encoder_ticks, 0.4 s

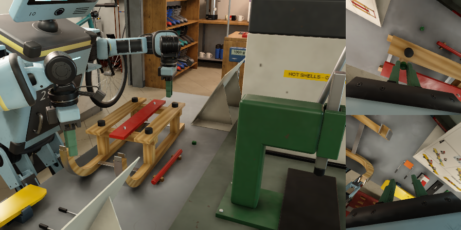R joints 114 65 -77 111 -84 102 -3, 449 -341 1054, 1 0 -100, 76 -65 0, 43. L joints 110 55 -79 113 92 -99 -109, 455 269 1018, 1 0 -100, 23 -97 0, 18. Torso joints 443. Base. Camera 972 -900 1436, -36 85 -38, 92 40 1
3345,2783,1170,3310,1087,3214,2019,43,3303,2677,1150,3331,3097,922,805,18,443,0,0,2048

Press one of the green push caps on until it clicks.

3349,2782,1172,3310,1089,3217,2020,43,3305,2733,1147,3510,3128,938,930,0,441,0,0,2048
